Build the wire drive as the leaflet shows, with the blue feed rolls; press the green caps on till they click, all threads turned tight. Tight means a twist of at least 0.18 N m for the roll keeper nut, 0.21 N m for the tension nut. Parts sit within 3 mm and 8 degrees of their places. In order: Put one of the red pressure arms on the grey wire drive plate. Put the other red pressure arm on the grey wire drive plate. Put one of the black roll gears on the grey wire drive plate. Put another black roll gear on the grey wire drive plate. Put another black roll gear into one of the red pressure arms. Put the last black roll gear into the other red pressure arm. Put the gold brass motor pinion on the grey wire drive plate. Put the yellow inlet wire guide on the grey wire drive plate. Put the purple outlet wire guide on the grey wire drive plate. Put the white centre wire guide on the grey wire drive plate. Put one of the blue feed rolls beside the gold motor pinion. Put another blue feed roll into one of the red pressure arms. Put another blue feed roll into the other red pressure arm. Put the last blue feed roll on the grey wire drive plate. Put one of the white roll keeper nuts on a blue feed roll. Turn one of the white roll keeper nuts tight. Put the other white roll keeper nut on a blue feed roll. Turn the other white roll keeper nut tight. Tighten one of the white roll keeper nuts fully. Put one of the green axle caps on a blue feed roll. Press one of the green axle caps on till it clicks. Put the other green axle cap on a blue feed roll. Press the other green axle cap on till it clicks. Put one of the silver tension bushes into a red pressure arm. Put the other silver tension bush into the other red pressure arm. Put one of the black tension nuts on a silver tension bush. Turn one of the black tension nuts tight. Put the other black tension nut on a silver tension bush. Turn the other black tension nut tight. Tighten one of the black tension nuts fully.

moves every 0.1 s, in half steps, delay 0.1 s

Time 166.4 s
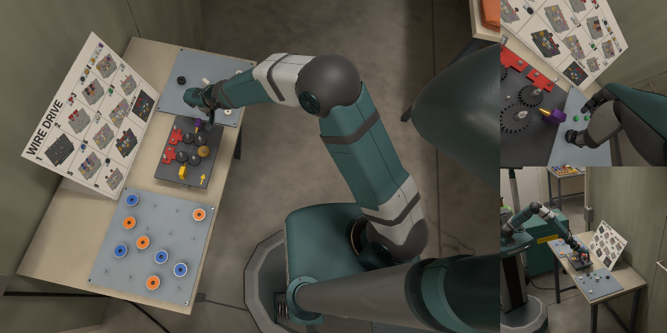C566 R471713391507598520414496550027t515518625i515576626m506544574e537597326

R510512548488528514500
R511512550488528514500
R513512548488528514500
R512512547488528514500
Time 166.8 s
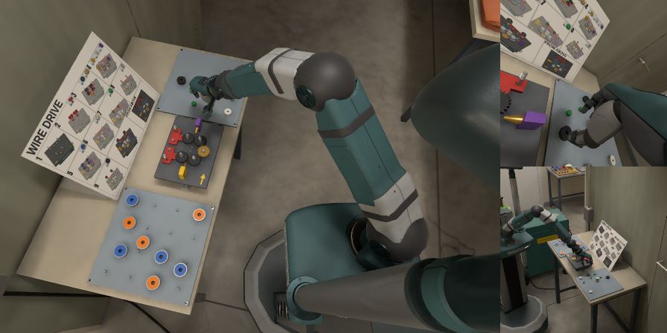C566 R473716402499600509430493571027t515518625i515576626m506544574e537602332

R512514547488528514500
R512514547488528514500
R513514548490528516500
R513516548490528516500
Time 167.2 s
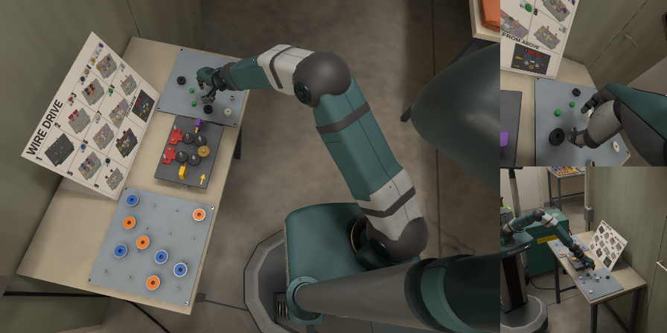C566 R475719412489599501448494585027t515518625i515576626m506544574e538608338

R513516548490528516500
R512516547490528516500
R512516547490528516500
R513516546490528516500
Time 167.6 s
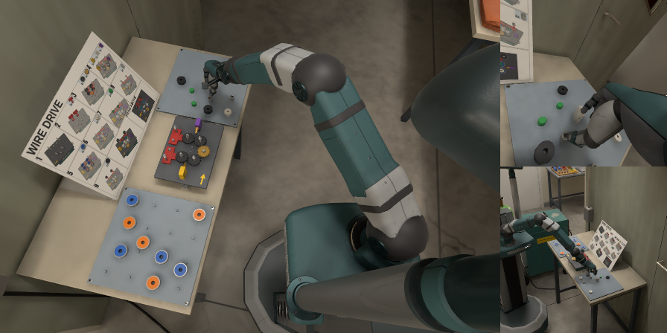C566 R477723422477597496468497595027t515518625i515576626m506544574e539614343

R514516543491526515500
R510512533494518512500
R504504515499508506500
R502500503
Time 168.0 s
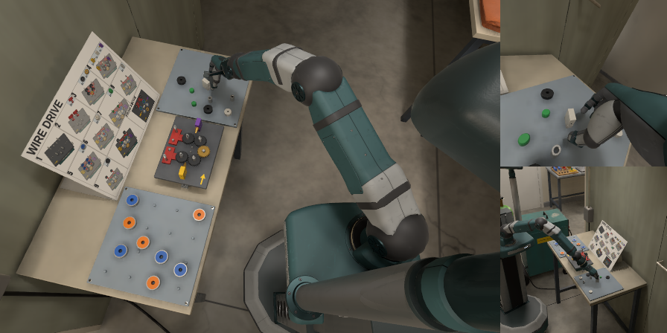C566 R478725430467594495485500599027t515518625i515576626m506544574e540621347

R503500500500500500500
hold
hold
R491516505
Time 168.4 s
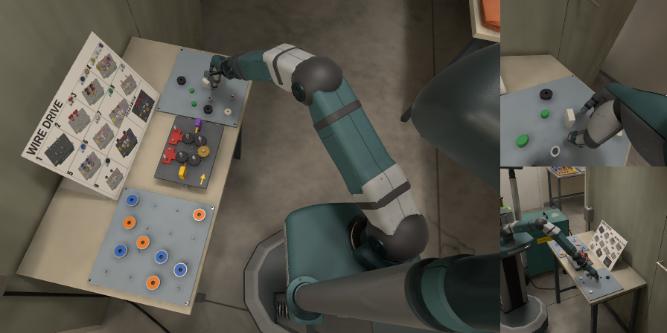C566 R478725430467594495485500599027t515518625i515576626m506544574e540621347

R481532508500498500500
R477536510
R480532511500498500500
R487524506
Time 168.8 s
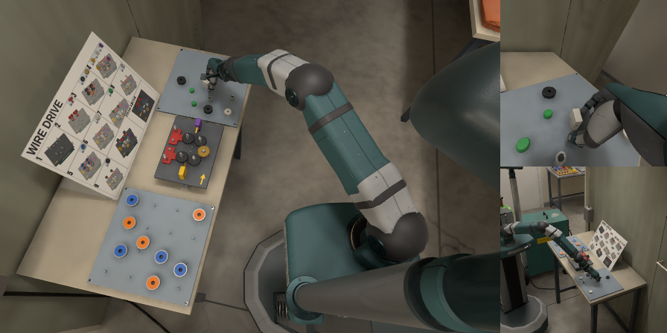C566 R475732432468594494484501599027t515518625i515576626m506544574e538628349

R491518505
hold
R498502501
Rt500507500i500494500
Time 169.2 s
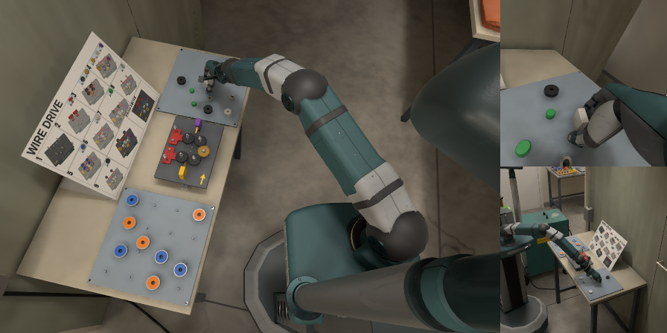C566 R473735433468594494483501599027t515518625i515576626m506544574e537633350

hold
Ri500494500
Rt500505500i500494500
Rt500505500i500494500
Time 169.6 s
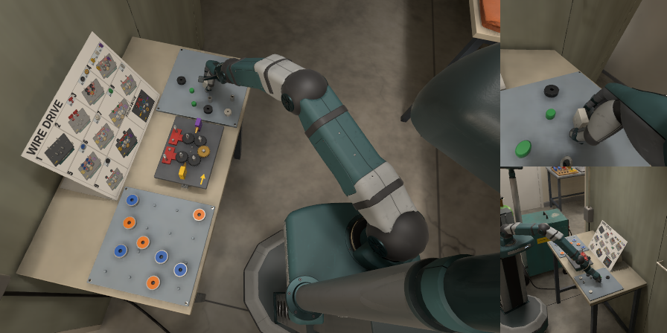C566 R473735433467594494483500599018t515524625i515571626m506544574e537633350

Ri500493500
Rt500505500i500493500
Rt500505500i500493500
Rt500505500i501493500
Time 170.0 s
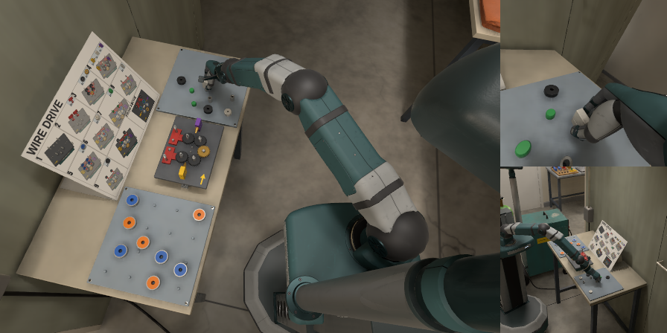C566 R473735433467594494483500599009t515529625i516563626m506544574e537633350

Rt500503500i501492500
Rt500504498i500495498m500500499
Ri500496498m501500497
Rt501509498i501494498
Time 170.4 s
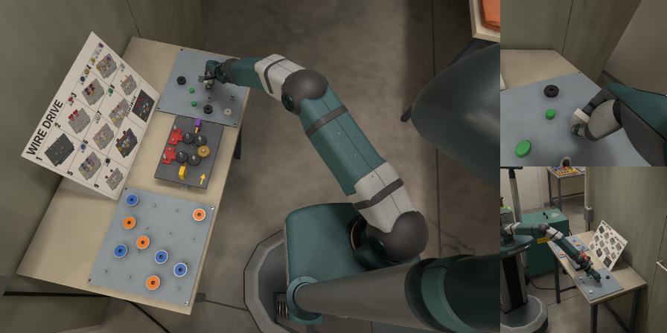C566 R473735433467594494483500599004t515531625i516558626m506544574e537633350

Rt501508499m500500497
Rm500500497
Rt501506499i501493498m500500497
hold
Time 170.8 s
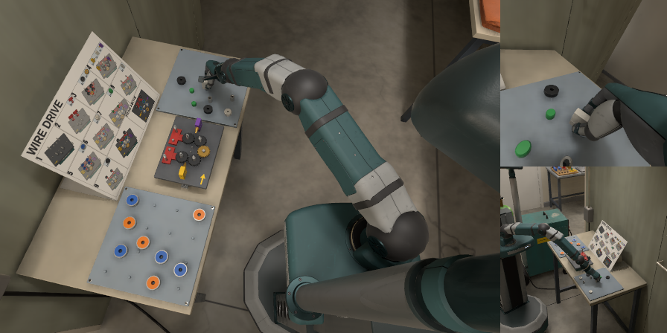C566 R473735433467594494483500599003t515533625i516558626m506544570e537633350

R500500500502498499500
R499498498503488490500
R497498500504478482500
R496498501507474479500
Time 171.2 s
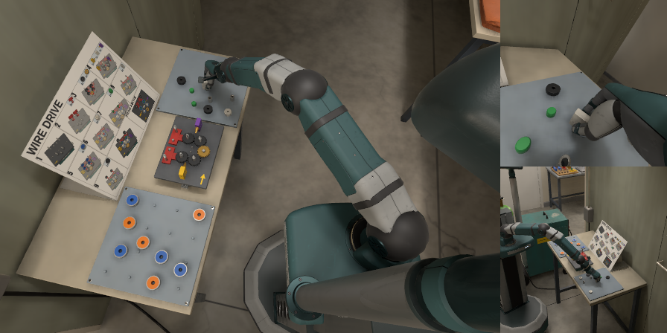C566 R473735433473596494477500597003t515533625i516558626m507544569e537633350

R496500501507472479500
R496500498507472479500
R496500498508472481500
R496500498511472481500
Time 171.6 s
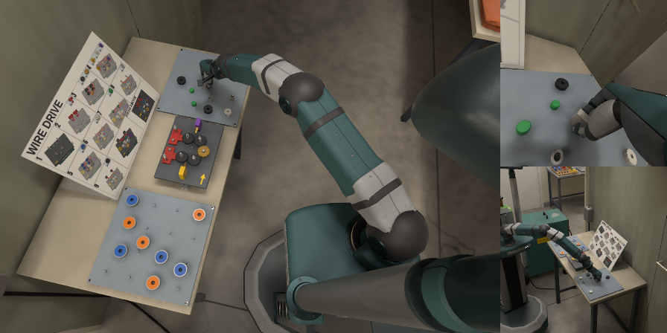C566 R472735433490599495457500590003t515533625i516558626m507544569e536636350

R496500498511470481500
R496500498512472483500
R498500497513472484500
R498500497513472484500
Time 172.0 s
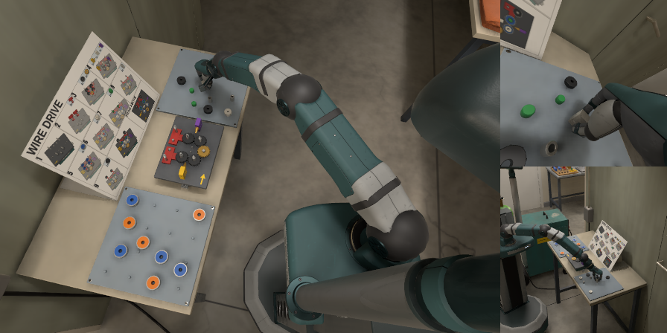C566 R472735433503600503438500579003t515533625i516558626m507544569e535637349

R498502497513472484500
R499502496514472486500
R499502496517472486500
R499500496517472486500
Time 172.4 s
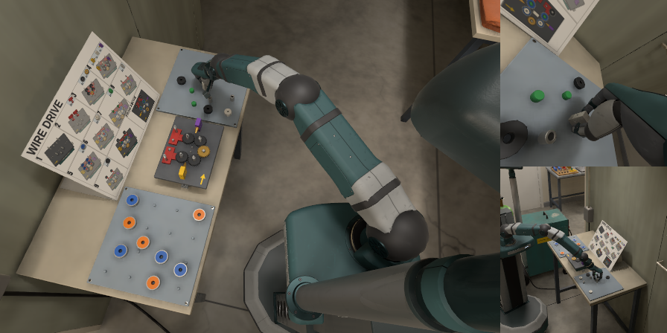C566 R472735433513598516422500563003t515533625i516558626m507544569e534636348

R499502496516476488500t501505499i500495499
R499500498511486494500t500502500i500498500
Rt500499500i500501500
R500500500t500497500i500503500
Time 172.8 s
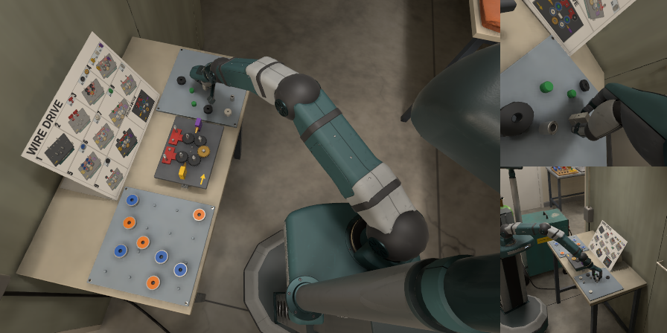C566 R472735432516595528414500551004t515532625i516558627m507544569e533634348

R500500500500500500500t500495499i500505499
Rt500491499i499511499m500500502
Rt500496499i499508499
Rm500500502
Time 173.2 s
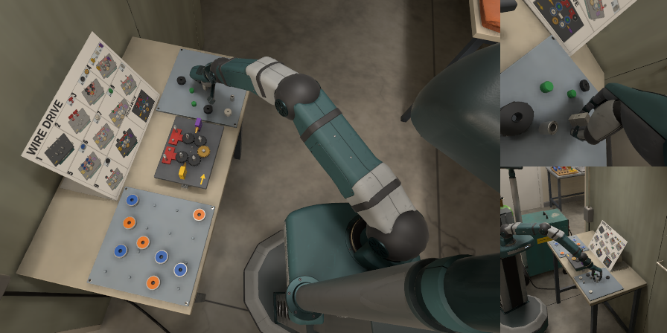C566 R472735432516595528414500551014t515526624i515565626m507544570e533634348

Rt500501500i500501500m500500502
Ri500499500m500500502
Rm500500502
Ri500499500m500500502
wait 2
R502490499497502500500
R503480498496506501500t500505500i500495500
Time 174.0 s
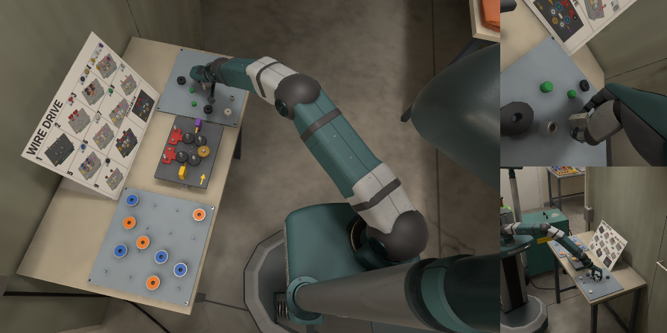C566 R472735433516595528414500551015t515526624i515567625m507544573e533634348

R503484498497504502500
Ri500495500
Rt500504500i500495500
Ri501495500
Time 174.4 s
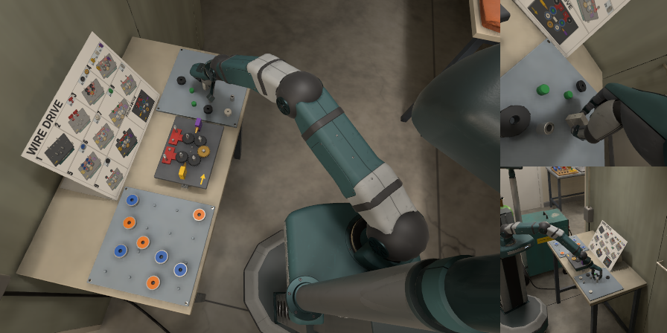C566 R472732432516595525415500553008t515530624i515563625m507544574e534632347

Rt500504500i501495500
Rt500504500i501494500
Rt500502499i500497499
Rt500503499i500496498m500500498
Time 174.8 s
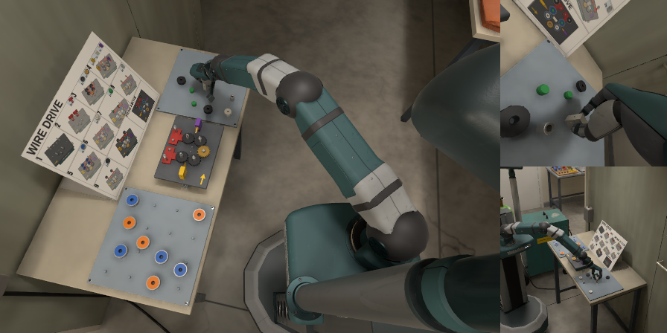C566 R472732432516595525415500553004t515533625i516559626m507544574e534632347

Rm500500497
Rt501506499i501495499
Rm500500497
hold
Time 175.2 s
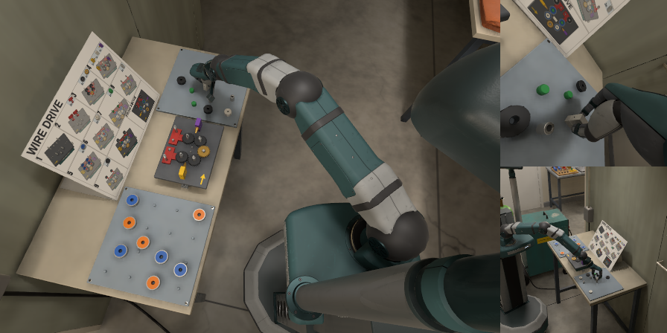C566 R472732432516595525415500553004t515532624i516558625m507544571e534632347

R500496500
R500480497
R500460490
R497448467500496500500
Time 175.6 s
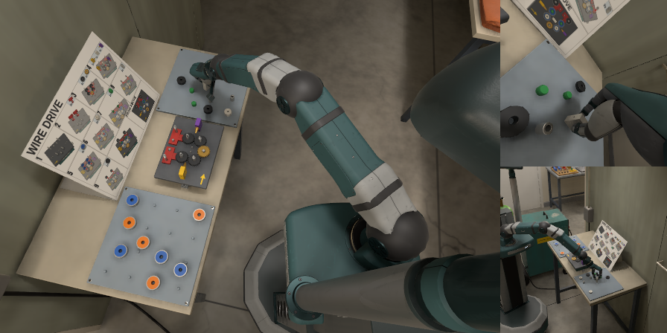C566 R472730432516595525415500553003t515533625i516558626m507544569e534630347

R494444444500494500500
R492444425499490498500
R492448412499488498500
R490456403499488498500
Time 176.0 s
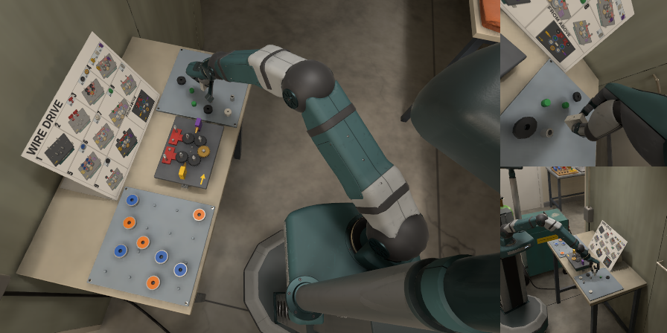C566 R471719421515595526413500549003t515533625i516558626m507544569e535615340

R490462401499488498500
R490466398499486498500
R489472396499486498500
R489478396499484498500
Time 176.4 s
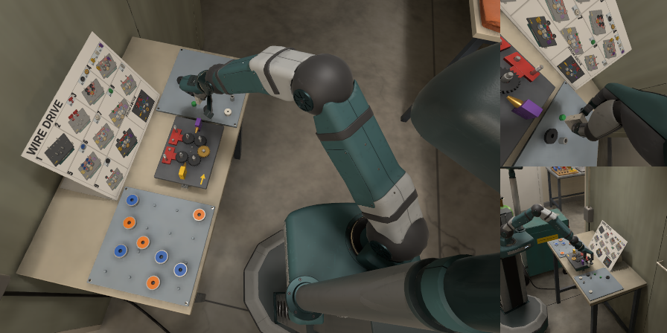C566 R469710399512595528409500540003t515533625i516558626m507544569e536600329

R488482395500484500500
R487490393500484500500
R489500396499482498500
R491514408499484498500
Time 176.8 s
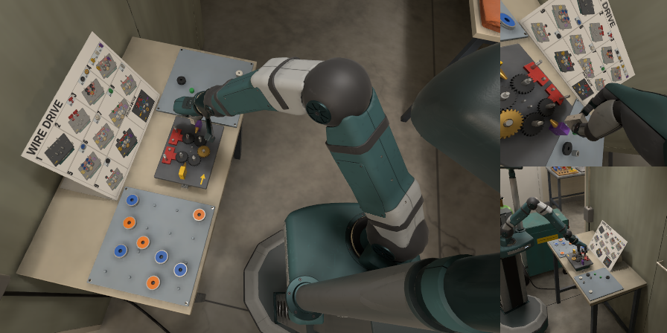C566 R467706377509595530404500529003t515533625i516558626m507544569e537591318

R490526426499488498500
R494536451499492498500
R496540472500494500500
R497524487500498500500
